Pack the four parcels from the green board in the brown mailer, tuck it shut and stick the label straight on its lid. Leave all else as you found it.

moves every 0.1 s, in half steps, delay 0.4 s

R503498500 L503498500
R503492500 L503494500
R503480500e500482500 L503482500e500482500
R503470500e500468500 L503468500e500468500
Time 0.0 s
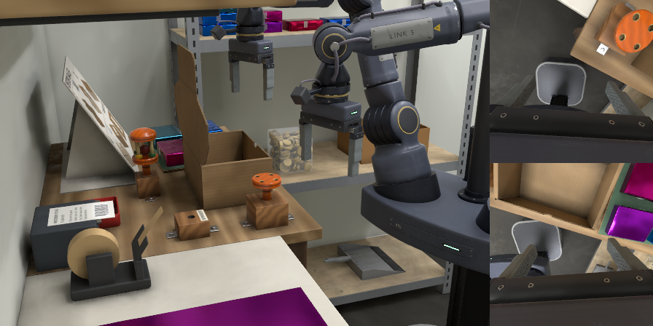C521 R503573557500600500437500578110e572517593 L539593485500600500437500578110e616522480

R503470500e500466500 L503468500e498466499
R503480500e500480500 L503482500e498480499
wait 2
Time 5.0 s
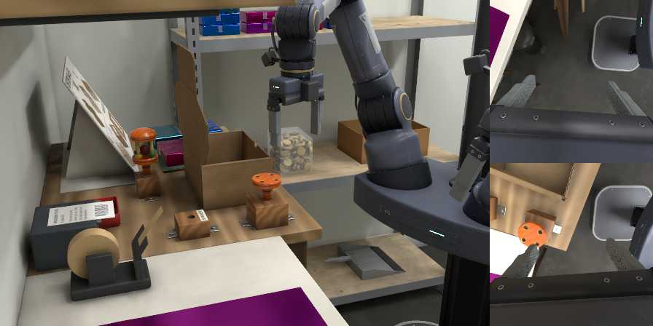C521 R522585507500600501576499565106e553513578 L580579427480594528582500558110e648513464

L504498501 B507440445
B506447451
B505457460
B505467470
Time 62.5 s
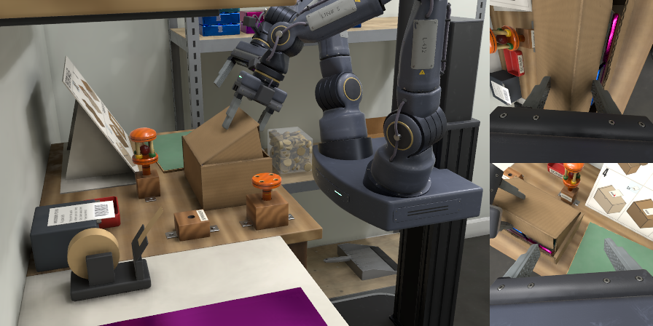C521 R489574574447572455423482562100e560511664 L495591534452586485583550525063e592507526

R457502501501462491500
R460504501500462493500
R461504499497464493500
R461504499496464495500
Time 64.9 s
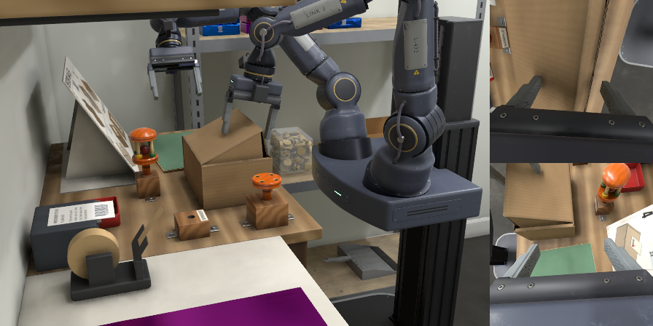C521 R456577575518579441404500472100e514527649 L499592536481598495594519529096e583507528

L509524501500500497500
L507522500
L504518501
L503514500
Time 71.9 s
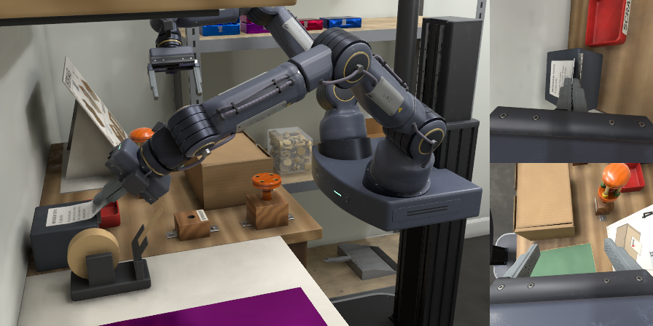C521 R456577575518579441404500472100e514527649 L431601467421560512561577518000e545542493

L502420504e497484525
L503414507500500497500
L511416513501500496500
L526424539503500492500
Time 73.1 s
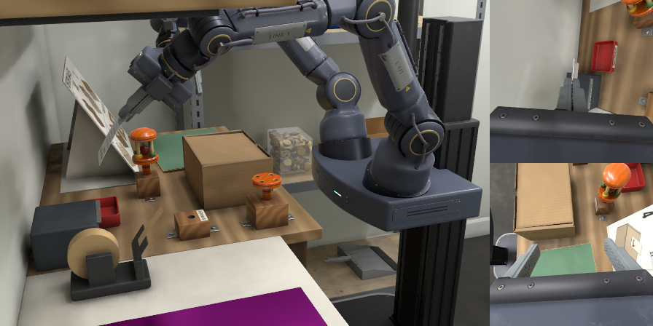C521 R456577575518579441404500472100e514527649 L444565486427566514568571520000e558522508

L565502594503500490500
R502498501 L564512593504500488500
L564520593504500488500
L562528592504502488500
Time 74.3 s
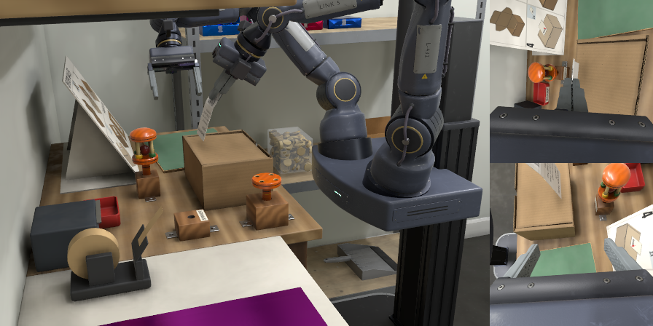C521 R456577575518579441404500472100e514527649 L481571540442579518581554524000e591508519

R511506481499500502460 L503516500
R521514461499500502460 L504534501
R528518444499500502460 L515538503
R533520437500500503460 L526530509
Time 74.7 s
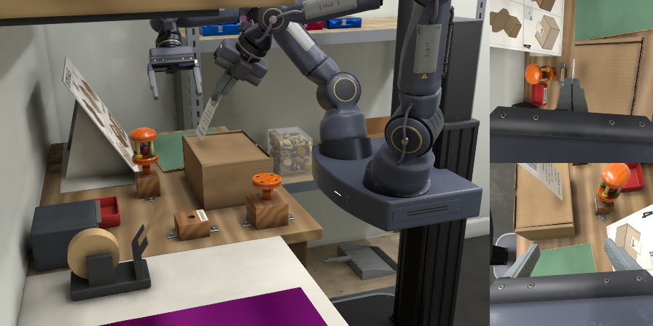C521 R456577575518579441404500472100e514527649 L481572541443580519581553524000e591508519

R534522436499500504460 L530524509
R535524431498500503460 L529526508
R534524433499500502460 L524530508
R534524433499500502460 L523534506
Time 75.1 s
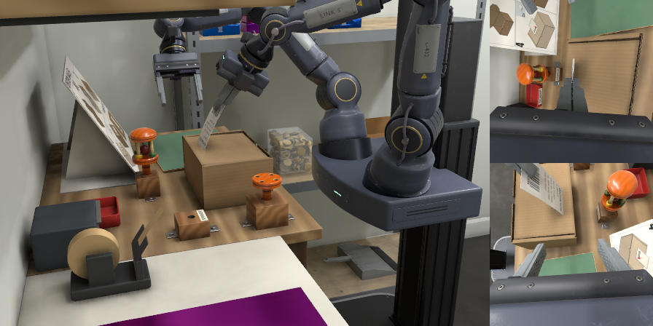C521 R460580566517579441404499472074e514526647 L483578541443580519581553524000e591508519

R531522441499500502460 L519534504
R526522450500500503467 L515534503
R524526463 L510538503
R521526478499500502500 L506534502
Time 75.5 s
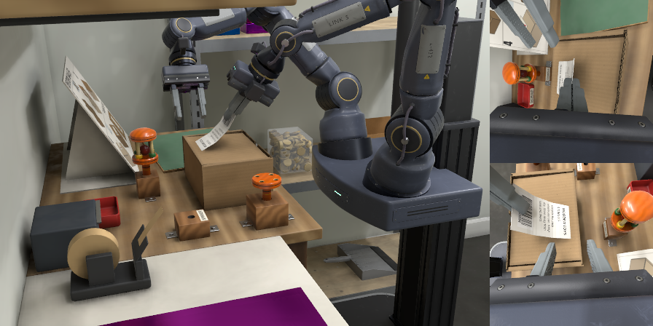C521 R467586551515579440404497472041e513526642 L489585543443580519581553524000e594508518

R518528488 L503520502
R515528493
R510522497
R506516499
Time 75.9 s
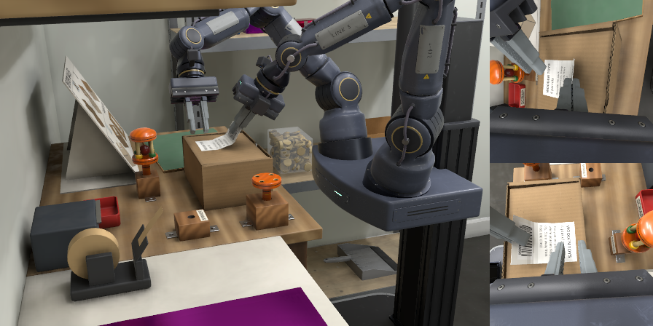C521 R473591541514579440404496471015e512527636 L491593543443580519581553524000e593508518

R502510501
hold
hold
L502498501500500500512
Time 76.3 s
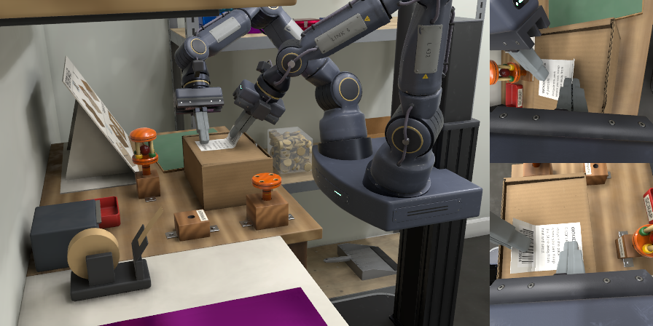C521 R475597540514579440404495472000e511528635 L491595544443580519581553524000e591508518

hold
hold
hold
hold
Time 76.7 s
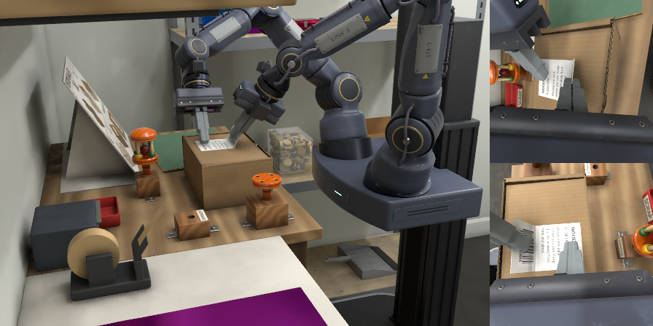C521 R475597540514578439404495472000e511528635 L491595544443580519581553524000e591508519

hold
L510486500
L523466499
L536448494502500494500
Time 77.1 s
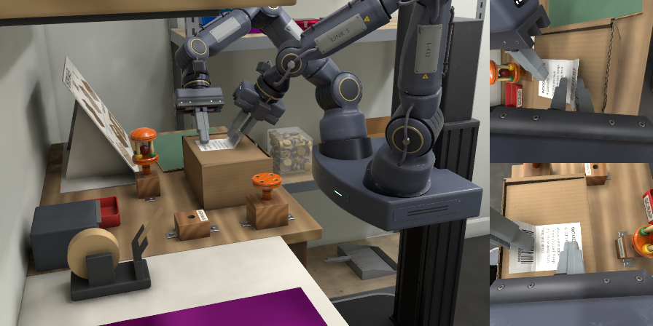C521 R475597540514578439404495472000e511528635 L491595544443580519581553524012e591508519

L543438484505500486500
R502502501 L538442461506500477540
R502488501 L528458431509500470540
R512474504500500500528 L517472411510500465540
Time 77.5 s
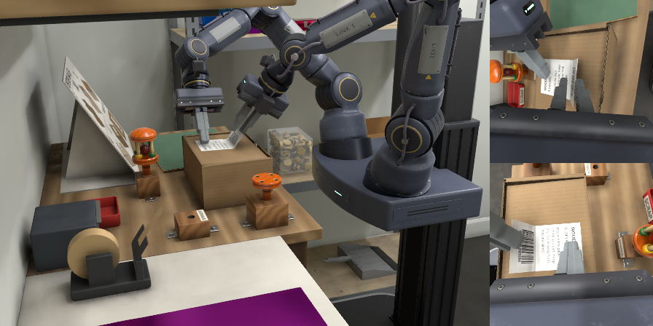C521 R475597540514578439404495472000e511528635 L495590544443580519582553524012e595509517

R530466507 L511484407511502464540
R552478510 L505492407510502465531
R566496511 L498496407510500465500e407496527
R560514509501500498500 L497500419509500470500e406504521
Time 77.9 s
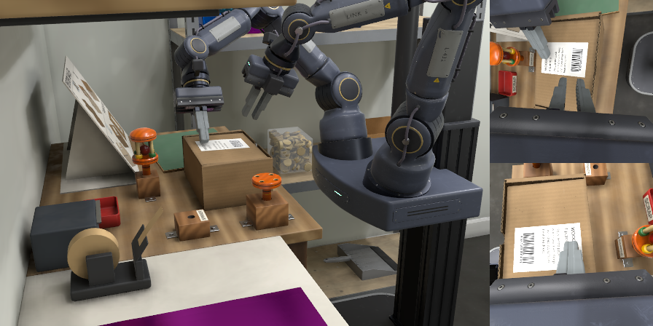C521 R475595540514579440404496472000e512528635 L501579532458588523590535527022e603510512

R538526505502500497500 L497500436506500477500e421510510
R519528501502500497500 L499500460504500488500
R507524500 L502500484502500494500
R504514501
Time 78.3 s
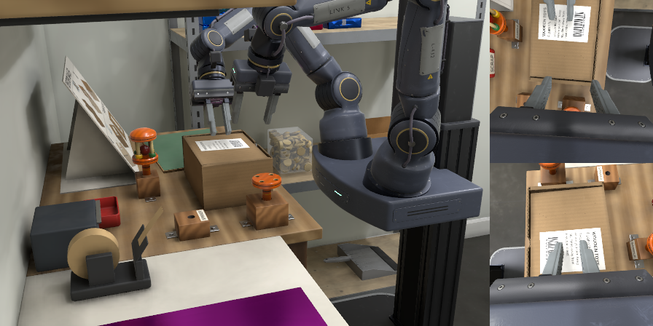C521 R485592541514578439404495472025e518523639 L502578514480593530595512528060e588509517

R503510502
R502510501500500500500 L500500500
R503510502499500504500
hold
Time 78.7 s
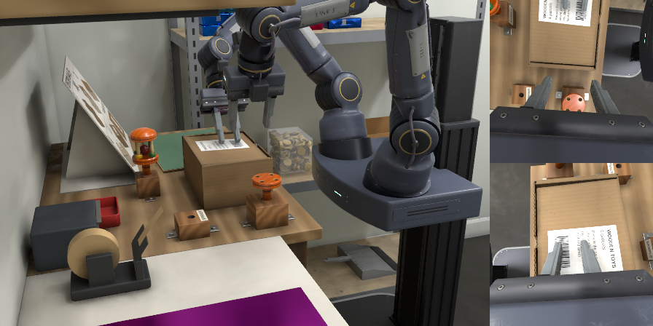C521 R490597541515579440404497472028e518522639 L501578505491594534596500527060e577511518

R503510502500500503500 L502498501
hold
hold
R502482501
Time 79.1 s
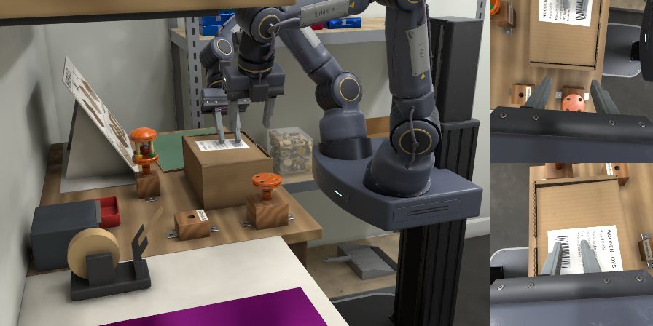C521 R490597541513578439404494472028e518522640 L501578505491594533596500528060e577511518

R501456506
R489438522502500501500
R478440544501500498540
R466452564501500496540
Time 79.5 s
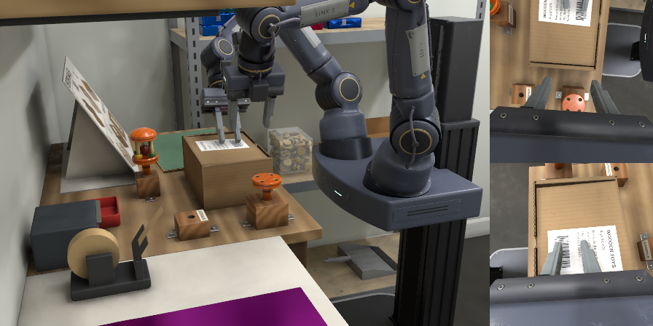C521 R490597541513578439404494472028e519522640 L501578505491594533596500528060e577511518

R458462578501498496540
R454468585502498497540
R456470582502500497528
R462474569501500496500
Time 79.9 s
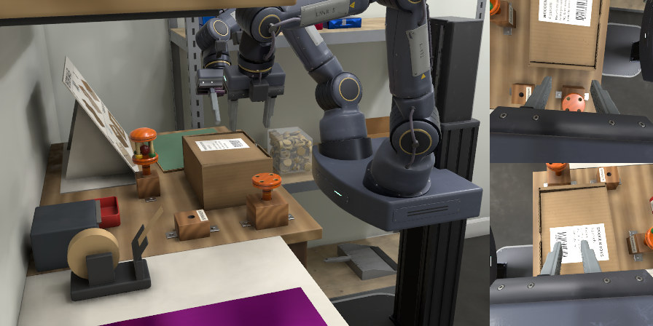C521 R486585548514578440404495472030e523519644 L501578505491594533596500528060e577511518

R474480550
R486490527501500498500
hold
hold
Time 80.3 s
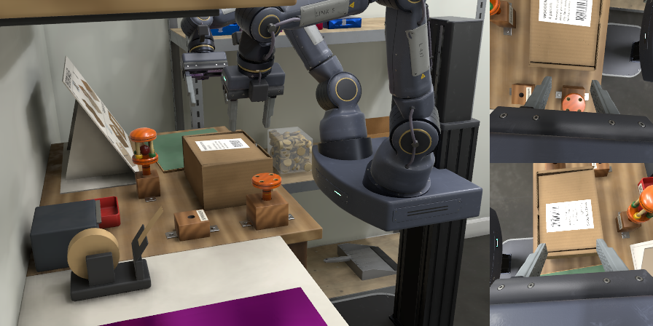C521 R477578565516579440404498472080e525519651 L501578505491594533596500528060e577511518

hold
hold
hold
hold
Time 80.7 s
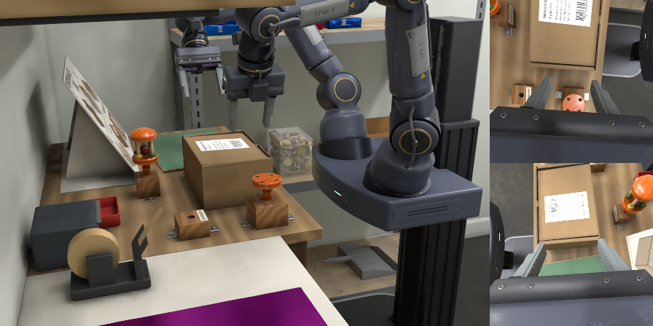C521 R474577570517579441404500472080e525520653 L501578505491594533596500528060e577511518

hold
hold
hold
hold
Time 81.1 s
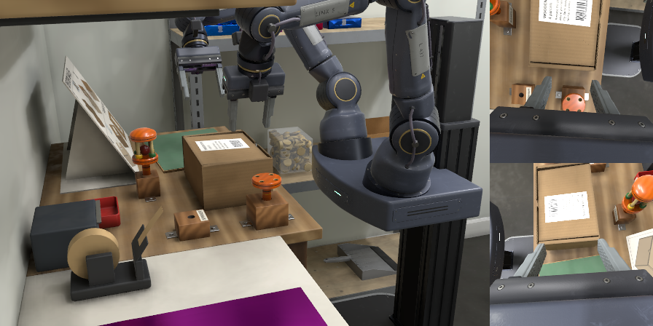C521 R474577570517579441404500472080e525520653 L501578505491594533596500528060e577511518

hold
hold
hold
hold
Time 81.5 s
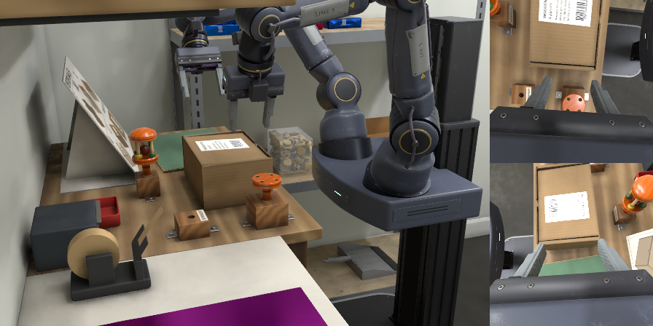C521 R474577570517579441404500472080e525520653 L501578505491594533596500528060e577511518

done
